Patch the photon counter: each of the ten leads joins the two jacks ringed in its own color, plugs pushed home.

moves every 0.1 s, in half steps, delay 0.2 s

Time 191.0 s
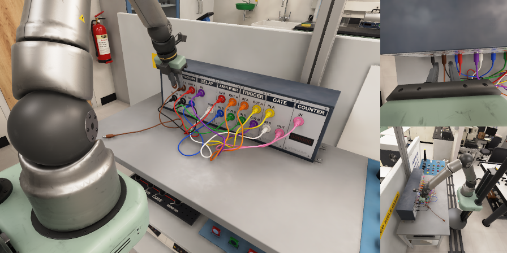C530 R491577463521593531583500444025e452463384

R439522466500426500500
R437526465500422500500
R434526463500420500500
R434526465499420502500
R434526465499420502500
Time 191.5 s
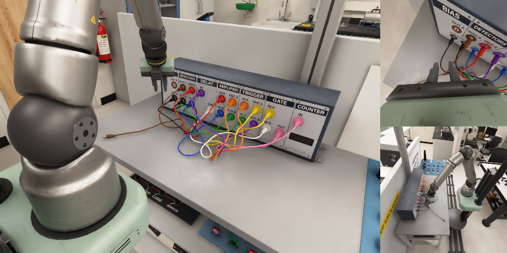C530 R474579453499593538600499504025e465457372

R435526464499420502500
R434528463500420500500
R434526465500420500500
R434526465499420502500
R437526465499420502500
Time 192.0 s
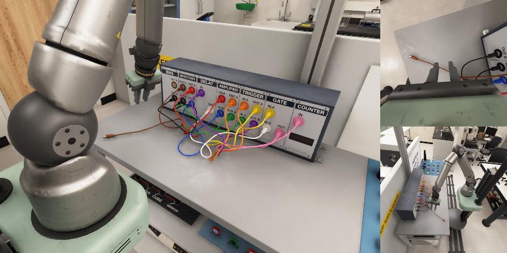C530 R456586443473593526569499573025e484462370

R435530464500424500500
R434536463500426500500
R437542465500434500500
R444546469500450500500
R455542473500464500500
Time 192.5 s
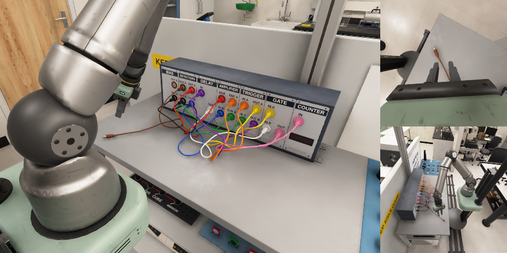C530 R438595433463593501501500600025e493473379

R469532482500478500500
R483520490500488500500
R493508496
hold
R500500500
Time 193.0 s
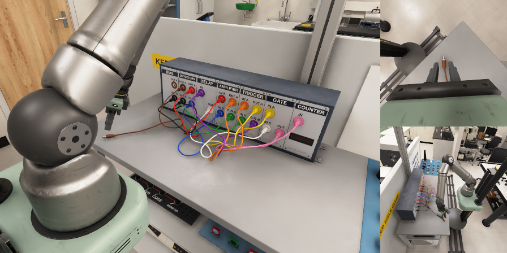C530 R429603428464593491476500597025e491480390

hold
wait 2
R500522500500500500494
R500542500
R499542502
R500532500
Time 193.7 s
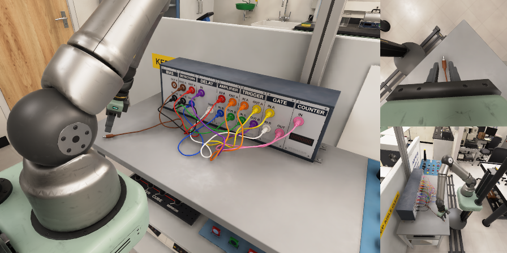C530 R429608428464593491476500597019e491483393

R500522500
R500514500
hold
R500502500500500500482
R500500500
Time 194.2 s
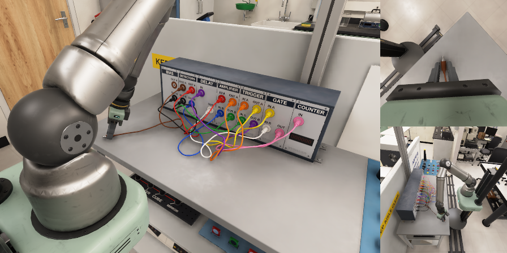C530 R429614428464593491476500597019e490487396

hold
hold
R500496500
R500480500500506500500
R502460501500512500500
R509438505500526500500
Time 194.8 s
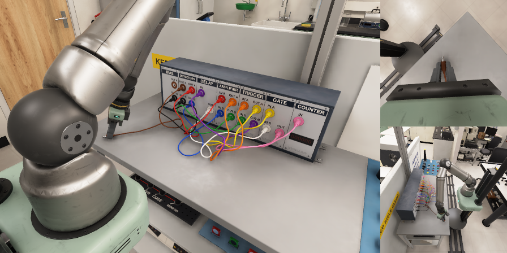C530 R429613428464593491476500597012e490487396

R517426510500544500500
R531434518499562502500
R545450527499576502500
R550460533500582500500
R551464531500584500500
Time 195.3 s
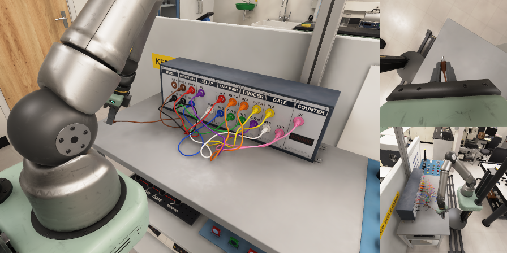C530 R433598430463593504510500600012e489473383

R551464531500584500500
R551464531500582500500
R549464532500582500500
R552464534498582499500
R554466535498582499500
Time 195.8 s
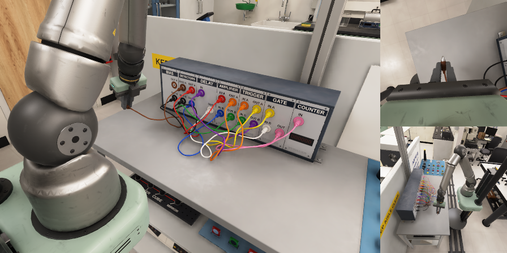C530 R447587439476593529579500562012e477459371

R556466538501584498500e408486498
R564470550501582498500
R571478561498578499500
R573490569498566499500
R569500572499554497500
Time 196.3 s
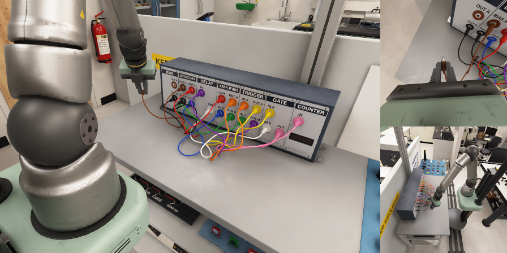C530 R463578449504593537599501487012e454454369

R560512564501542498500
R546522551501528498500
R532528533501516498500
R516530519500506500500
R507520509
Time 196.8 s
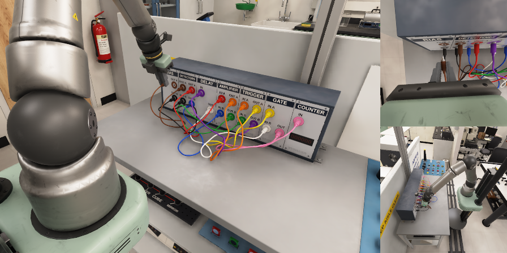C530 R480578467521593531582500443012e445464385

R501508503500500500500
R498502499
hold
hold
hold
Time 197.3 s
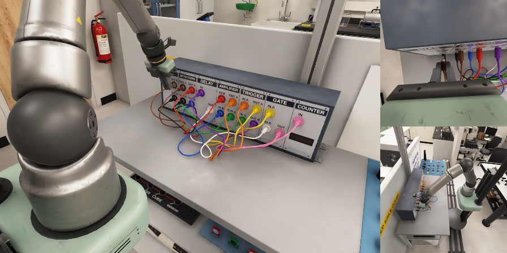C530 R482583470522593530580500440012e445467389

hold
R507500509500502500500
R512500514
R511500516
R511500513
R511500513501500498500
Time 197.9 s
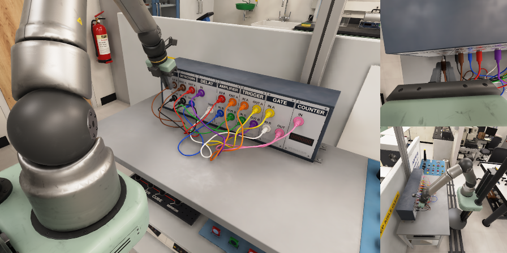C530 R483583471523593530580500439012e446468390

R514500515504500498500
R514498520
R517498522
hold
R511498513
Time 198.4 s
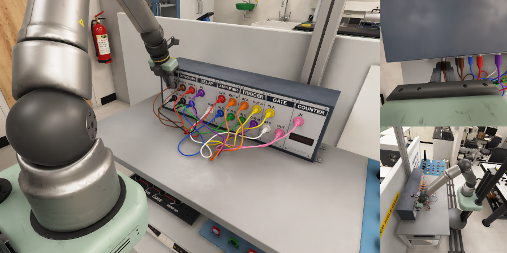C530 R485583474523593529580500439012e447470392

R505498508
R498498499503500499500
R499498497
hold
R499498497
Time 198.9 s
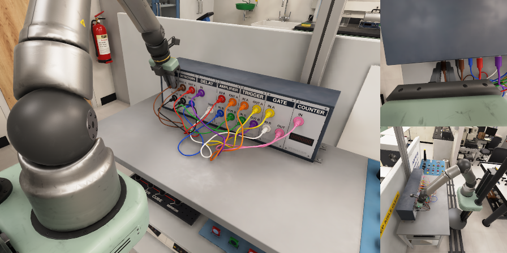C530 R485583474523593530580500440012e448470392

hold
R499498497500502500512
hold
hold
hold
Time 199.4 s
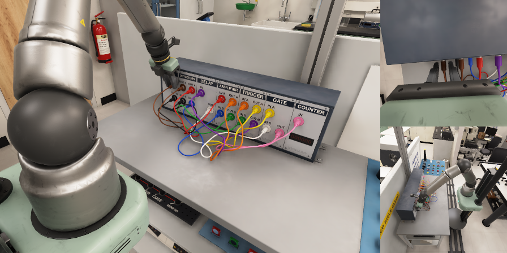C530 R485583474523593530579500439024e447470392

R498498499
R492486493
R488470486500500500503
R482454475
R477444465498500499509
R465438453
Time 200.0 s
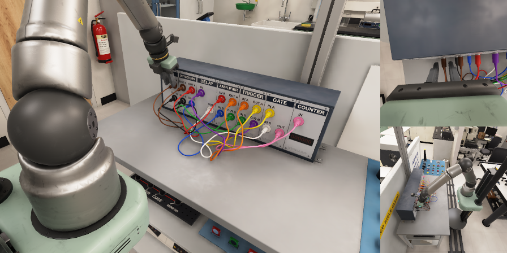C530 R484579472523593530579500439027e446467389

R457438444500500500511
R455438438
R454440437499500502509
R456444441
R462452447498500499504
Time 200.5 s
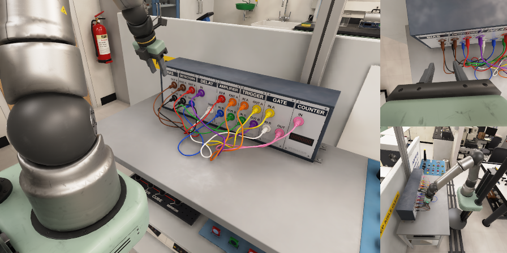C530 R474563459523592530579500439047e441455370

R470464461
R480476474
R491488488
hold
hold
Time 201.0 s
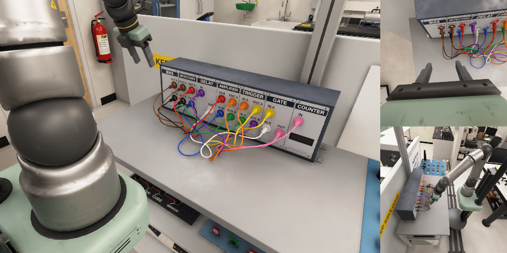C530 R465551446523593530579500439060e442448353

hold
hold
hold
hold
hold
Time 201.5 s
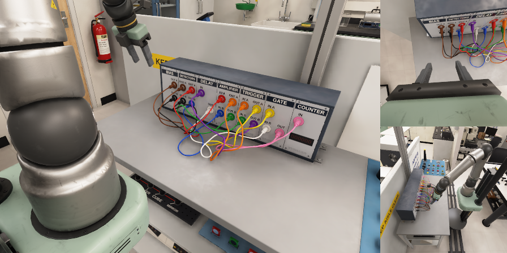C530 R464550446523593530579500439060e442448352

hold
hold
hold
hold
hold
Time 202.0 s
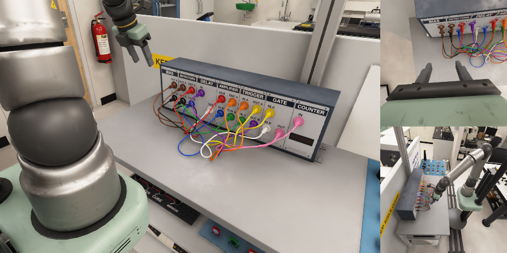C530 R464550446523593530579500439060e442448352

done
